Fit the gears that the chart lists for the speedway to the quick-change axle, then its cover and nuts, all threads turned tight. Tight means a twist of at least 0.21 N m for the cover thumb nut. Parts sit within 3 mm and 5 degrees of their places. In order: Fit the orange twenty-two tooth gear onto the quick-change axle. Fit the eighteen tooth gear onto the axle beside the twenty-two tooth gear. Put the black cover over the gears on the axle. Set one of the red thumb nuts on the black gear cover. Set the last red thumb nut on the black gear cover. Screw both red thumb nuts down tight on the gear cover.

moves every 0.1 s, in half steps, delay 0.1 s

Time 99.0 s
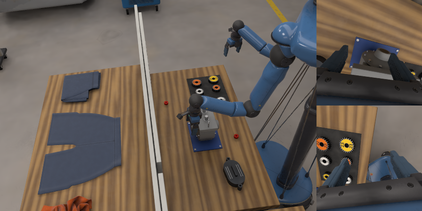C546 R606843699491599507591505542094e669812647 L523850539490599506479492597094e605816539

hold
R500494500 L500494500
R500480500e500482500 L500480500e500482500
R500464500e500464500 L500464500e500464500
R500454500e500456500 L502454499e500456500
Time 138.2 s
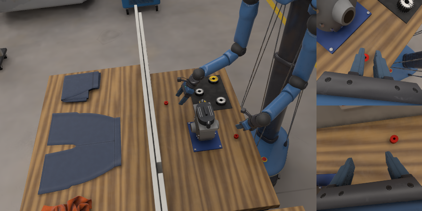C546 R508869615444582488480500598073e609807662 L596868553462578550580500560024e677807576

hold
hold
R480512518500502500483
R459526535
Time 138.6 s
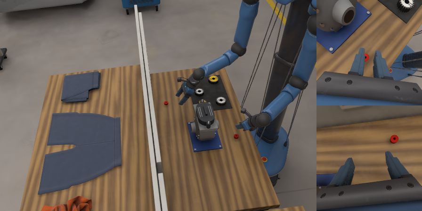C546 R508869615444582489481500598073e609807662 L596868553462578550580500560024e677807576

R443538549499504503500
R436544557500504504500
R434544558502504504500
R439540553501504502500
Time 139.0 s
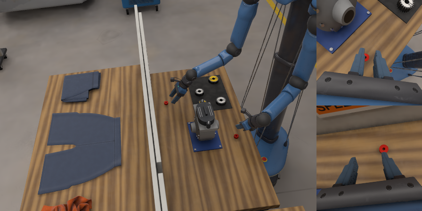C546 R493879628442581490484500599056e597805660 L596868553462578550580500560024e677807576

R450530544499504503500
R466520531
R484510517500502500500
hold
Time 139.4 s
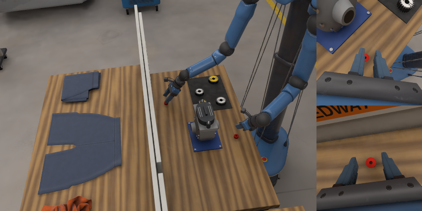C546 R485884635441580491485500599056e589802659 L596868553462578550580500560024e677807576

R500498500
hold
R500500500
hold
R499512498501500502488
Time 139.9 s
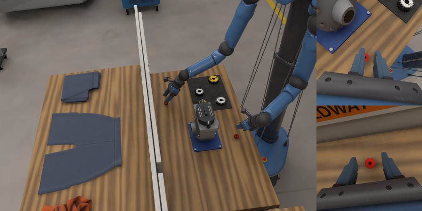C546 R485884635441580491486500599056e588802659 L596868553462578550580500560024e677807576

R496532497
R496542497
R499540498
R502530499502500499460
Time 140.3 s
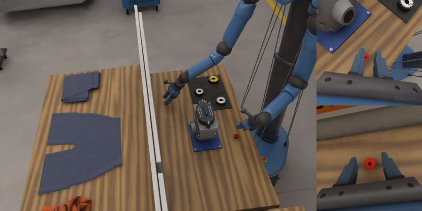C546 R484890634440580492486500599053e583800658 L596868553462578550580500560024e677807576

R500514500500500500460
R500502500500500500470
hold
hold
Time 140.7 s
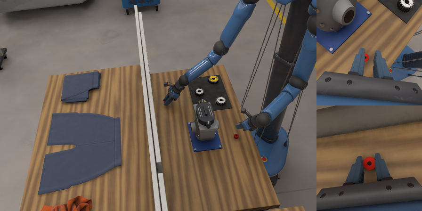C546 R484894634440580492486500599028e579798656 L596868553462578550580500560024e677807576

hold
R502472499
R507442497
R525424482500496500500
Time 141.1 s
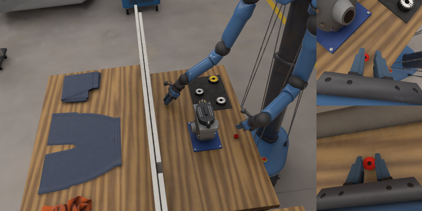C546 R484890634441580492486499599028e582799657 L596868553462578550580500560024e677807576

R547424464500492500500
R561428451498488501500
R566434447498486501500
R567438446500486500500
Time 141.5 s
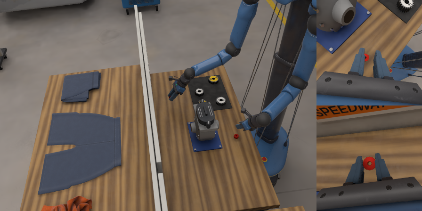C546 R495874626441580488479500598028e599805660 L596868553462578550580500560024e677807576

R567438446500486500500
R567438444500486500500
R568438443500486500500
R569438445500486500500
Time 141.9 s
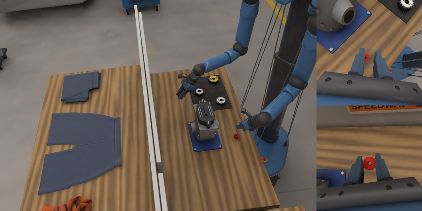C546 R510860614443580482469499595028e612807664 L596868553462578550580500560024e677807576

R569438445500486500500
R569440445498488501500
R569440445500486500500
R568440443500486500500
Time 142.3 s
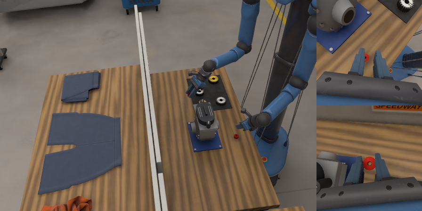C546 R528845601445580476459499591028e619807669 L596868553462578550580500560024e677807576

R570442443500486500500
R567448446500486500500
R563454450500488500500
R553466457499490498500
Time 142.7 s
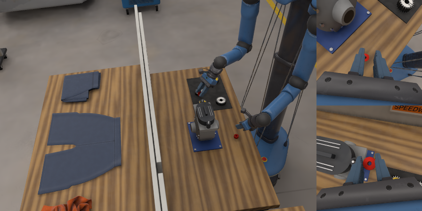C546 R541835591447580472451498587028e619807669 L596868553462578550580500560024e677807576

R538478469499494498500
R521488483
hold
hold
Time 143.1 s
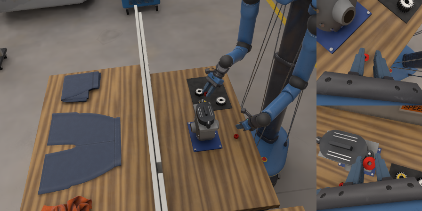C546 R548830585449580469448499585028e618807669 L596868553462578550580500560024e677807576

hold
R482500491498498501500
R469502481
R469508481
R476516487
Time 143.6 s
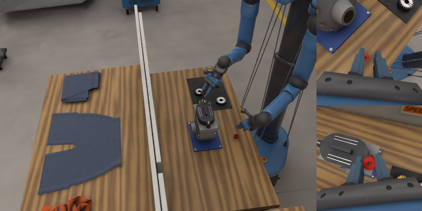C546 R545831583449580468447500585028e617807666 L596868553462578550580500560024e677807576

R488520493
R497520499
R502516504
R504514503
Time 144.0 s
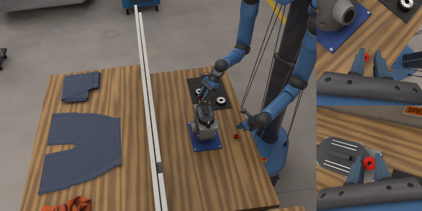C546 R541835581449580468447500585028e615807664 L596868553462578550580500560024e677807576

R504516503
hold
hold
R502504504
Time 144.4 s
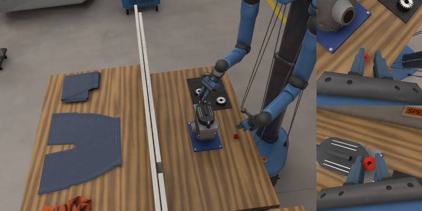C546 R541835581447579467447500585028e616807665 L596868553462578550580500560024e677807576

R504494503
R500490500
R500492500
hold
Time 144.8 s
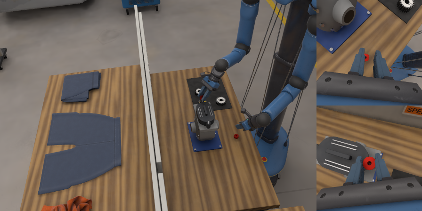C546 R541834582449580468447500585028e615807664 L596868553462578550580500560024e677807576

hold
R503502501
R503506501
R501508502
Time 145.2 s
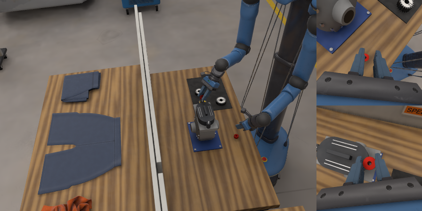C546 R542834582449580468447500585028e615807664 L596868553462578550580500560024e677807576

R501508502
R500510500
R500512500
hold
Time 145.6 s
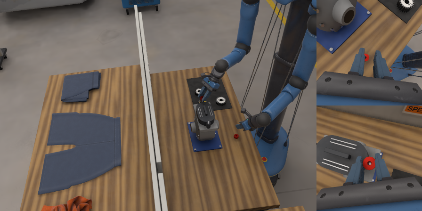C546 R542836582449580468447500585028e616807665 L596868553462578550580500560024e677807576

hold
R500502500500500500514
R500500500
hold
hold
